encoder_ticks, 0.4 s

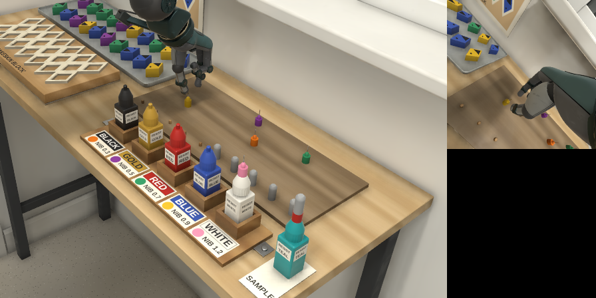R joints -17 67 78 -2 0, 702 208 62, 0 0 -100, 96 29 0, 12, tips 15 28 124, 15 66 126, 6 43 74. Torso joints 757. Camera 206 -633 606, 46 67 -58, 84 -53 6
1859,2810,2934,2028,2045,12,15,28,124,15,66,126,6,43,74,757

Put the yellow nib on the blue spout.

1851,2859,2903,2010,2047,10,15,30,124,15,62,126,6,43,73,757
